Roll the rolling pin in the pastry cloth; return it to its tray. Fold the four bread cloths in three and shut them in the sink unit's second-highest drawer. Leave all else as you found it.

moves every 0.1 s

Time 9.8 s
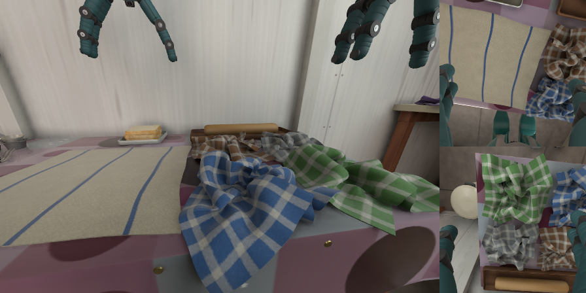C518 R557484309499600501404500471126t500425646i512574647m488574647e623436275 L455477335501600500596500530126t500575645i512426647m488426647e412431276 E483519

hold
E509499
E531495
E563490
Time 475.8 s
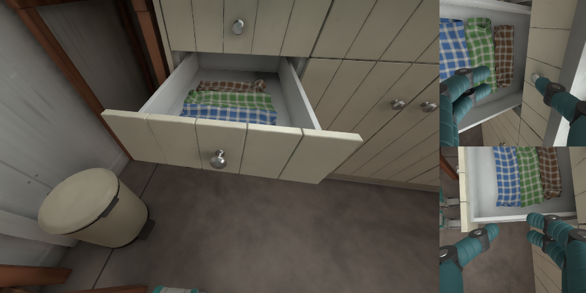C549 R559489321454587520518487598032t500475646i512524647m488524647e630431250 L487497344508581558512441580052t500535646i512466647m488466647e414420305 E507549

hold
hold
B499500502
B499499506
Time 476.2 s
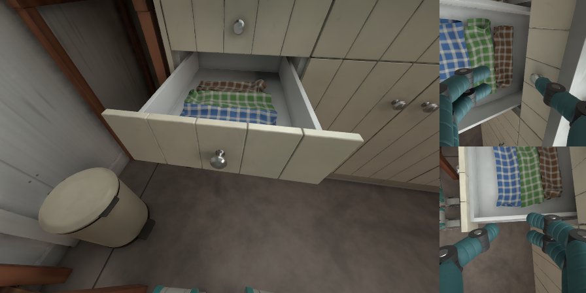C549 R559489321455587520518487598032t500475646i512524647m488524647e630431250 L487497344508581558512441580052t500535646i512466647m488466647e415420306 E507549

R500500500 B497497513
B496495520
B494494527
B493493533
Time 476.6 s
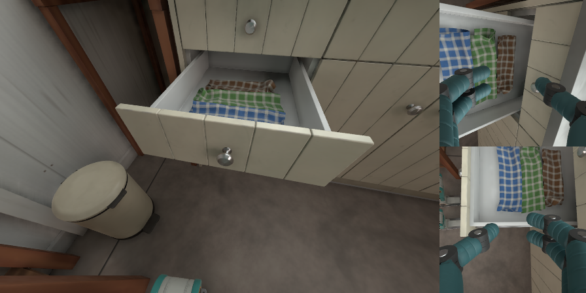C549 R559489321455587520518487598032t500475646i512524647m488524647e630431250 L487497344508581558512441580052t500535646i512466647m488466647e414420305 E507549

B492491539
B491490546
B490489552
B489487556
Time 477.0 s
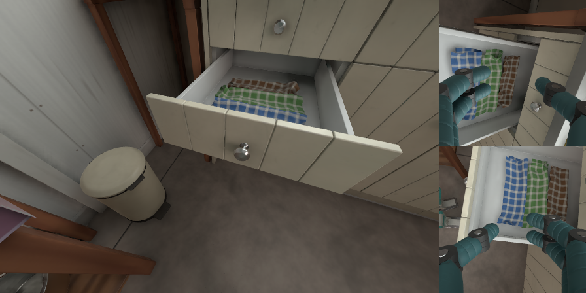C549 R559489321455587519518487598032t500475646i512524647m488524647e630431248 L487497344508581558512441580052t500535646i512466647m488466647e416420308 E507549

B488486561
B487485566
B486484570
B485484573
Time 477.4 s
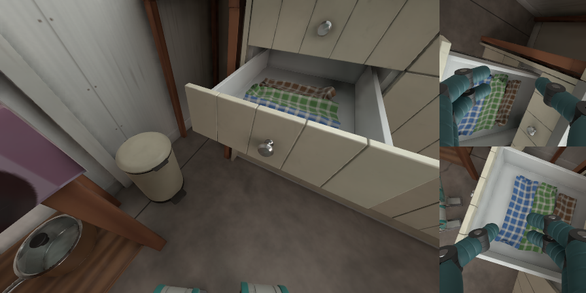C549 R559489321455587519518488598032t500475646i512524647m488524647e631431247 L487497344508581558512441580052t500535646i512466647m488466647e416420309 E507549

B485483577
B485482579
L501500500 B484481581
B484481582
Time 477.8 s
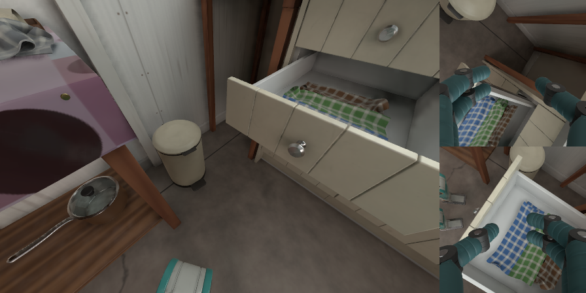C549 R559489321455587519518488598032t500475646i512524647m488524647e630431247 L487497344508581558512441580052t500535646i512466647m488466647e417420309 E507549

B484481583
B484481584
B484481584
B484482582
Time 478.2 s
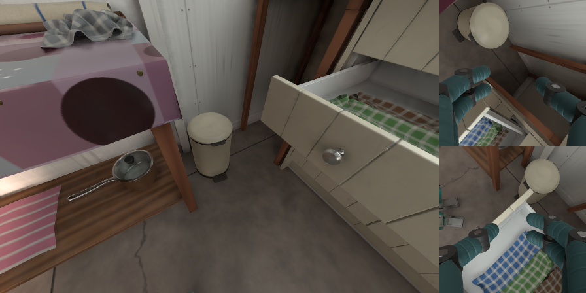C549 R559489321455587519518488598032t500475646i512524647m488524647e631431247 L487497344508581558512441580052t500535646i512466647m488466647e417420309 E507549

B484482581
B484482579
B485482576
B486483573
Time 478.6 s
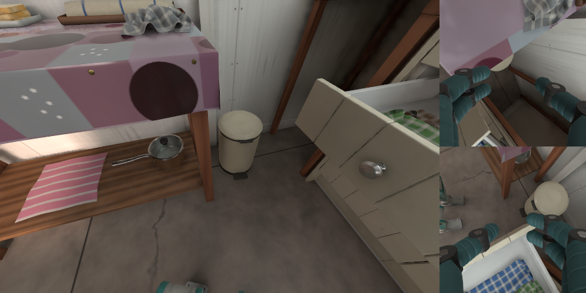C549 R559489321455587519518487598032t500475646i512524647m488524647e630431247 L487496344508581558512441580052t500535646i512466647m488466647e416420309 E507549

B486484570
B487486566
B488487561
B489488556
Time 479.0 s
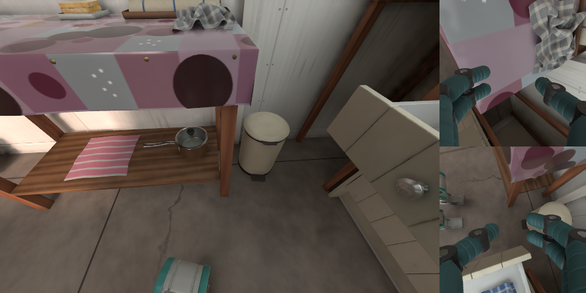C549 R559489321455587519518487598032t500475646i512524647m488524647e630431248 L487497344508581558512441580052t500535646i512466647m488466647e416420308 E507549

B490488551
B491490545
B492491539
B493493533
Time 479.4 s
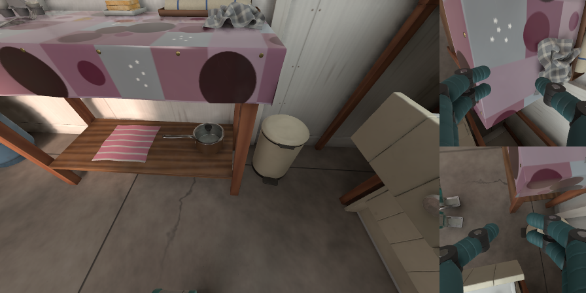C549 R559489321455587519518487598032t500475646i512524647m488524647e630431249 L487497344508581558512441580052t500535646i512466647m488466647e415420307 E507549

B494494527
B496496520
B497497513
B499499506
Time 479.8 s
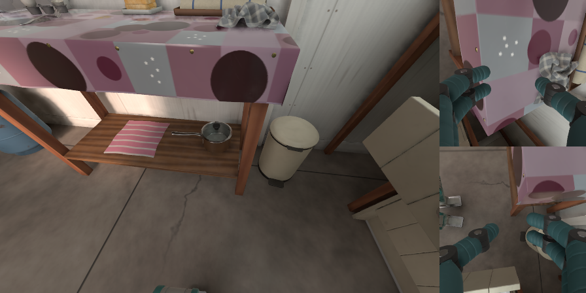C549 R559489321455587520518487598032t500475646i512524647m488524647e630431250 L487497344508581558512441580052t500535646i512466647m488466647e414420305 E507549

hold
hold
hold
hold
E499496
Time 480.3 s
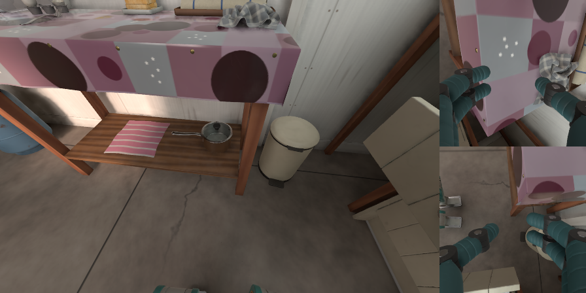C549 R559489321455587520518487598032t500475646i512524647m488524647e630431250 L487497344508581558512441580052t500535646i512466647m488466647e414420305 E507549

E494476
E486446
E480417
E477404
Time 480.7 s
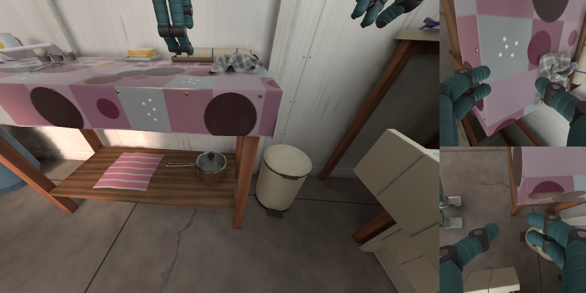C535 R554494322454587517512487598032t500475646i512524647m488524647e629436255 L481501341505581559507441581052t500535646i512466647m488466647e410424298 E504535

E479413
E486442
hold
hold
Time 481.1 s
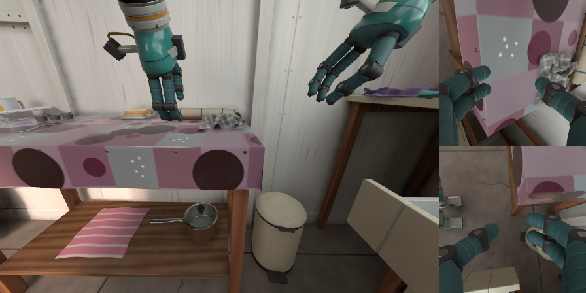C520 R548500324453587514506487599032t500475646i512524647m488524647e627441262 L474507338501581559502441581052t500535646i512466647m488466647e406430291 E500521

hold
hold
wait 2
L501501507500499500500
L503502515501498500500
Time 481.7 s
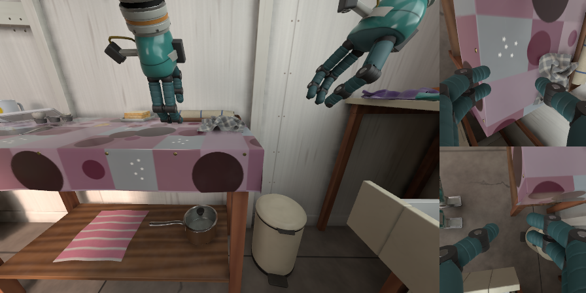C520 R548500324453587514506487599032t500475646i512524647m488524647e627441262 L474507340501581559501441581052t500535646i512466647m488466647e407430291 E500520

L505504525502497500500
L506506533503496500500
L507506536503496500500e518507511
L507506537503496500500e520507511
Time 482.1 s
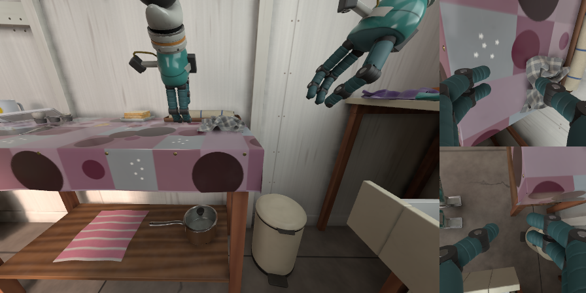C520 R548500324453587514506487599032t500475646i512524647m488524647e627441262 L476509353497579561497439579052t500535646i512466647m488466647e413434296 E500520

L507505537503495500500e520509511
L507506537503495500500e521511511
L507507537503496500500
L506506537503496500500
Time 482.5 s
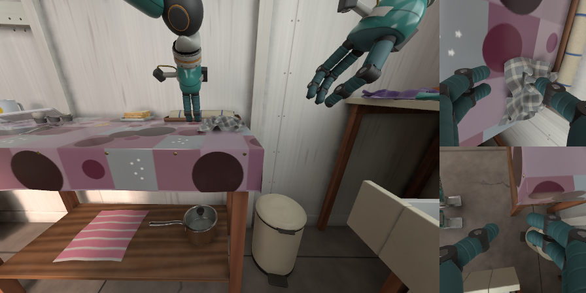C520 R548500324453587514506487599032t500475646i512524647m488524647e627441262 L479512369492577564492436576052t500535646i512466647m488466647e422438301 E500520

L506506535503496500500
L506507533502497500500
L505508528502498500500
L504508524
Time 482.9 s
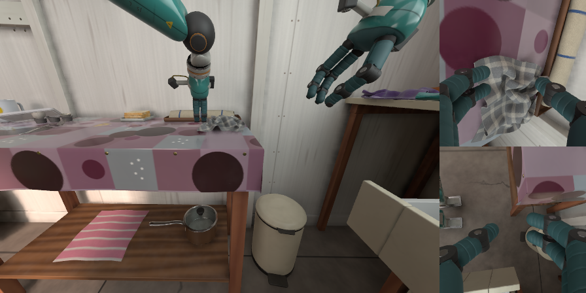C520 R548500324453587514506487599032t500475646i512524647m488524647e627441262 L481515384489575566488434574052t500535646i512466647m488466647e431446305 E500520

L503509521
L503509519
L502507514
L501504510
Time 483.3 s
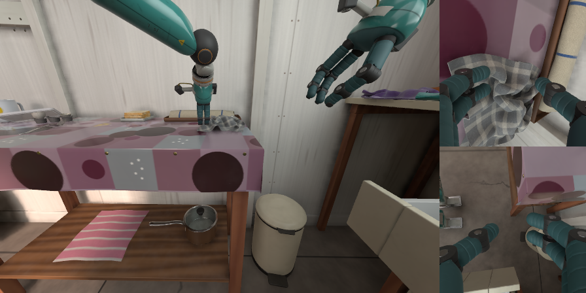C520 R548500324453587514506487599032t500475646i512524647m488524647e627441262 L482518392489574566488433573052t500535646i512466647m488466647e436451306 E500520

Le506501501
L500501501
hold
hold
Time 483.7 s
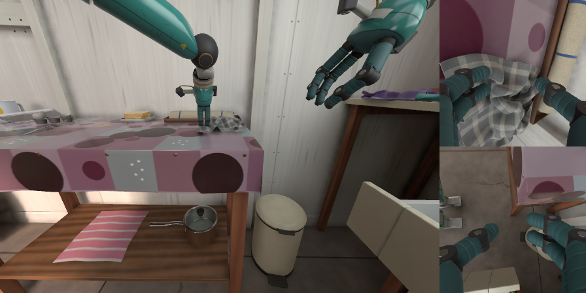C520 R548500324453587514506487599032t500475646i512524647m488524647e627441262 L482520393489574566488433573052t500535646i512466647m488466647e437452306 E500520

hold
L500501500
L500502500
L500504500
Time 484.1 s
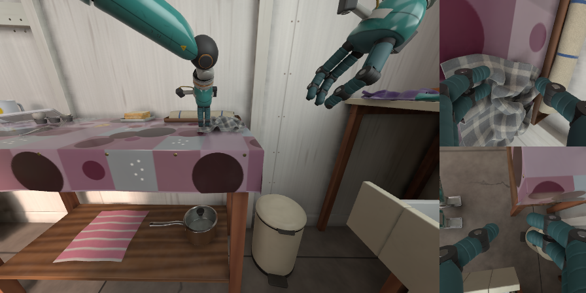C520 R548500324453587514506487599032t500475646i512524647m488524647e627441262 L482521393489574566488433573052t500535646i512466647m488466647e437453306 E500520

L500504500
L501504500
L501503500
L500503500
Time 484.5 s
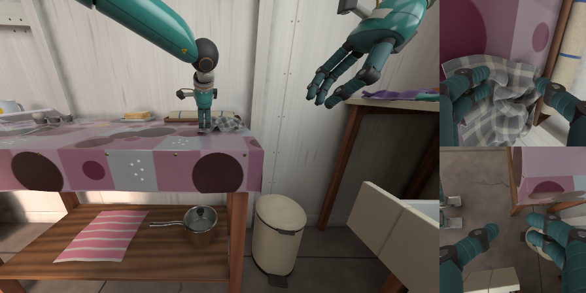C520 R548500324453587514506487599032t500475646i512524647m488524647e627441262 L482522393489574566488433573052t500535646i512466647m488466647e438454306 E500520

L500504500
L500504500
L500503500
L500503500
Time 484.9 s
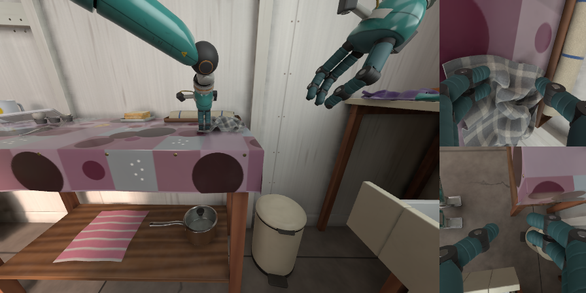C520 R548500324453587514506487599032t500475646i512524647m488524647e627441262 L482523393489574566488433573052t500535646i512466647m488466647e438454307 E500520

L500504500
L500503500
L500503500
L500503500
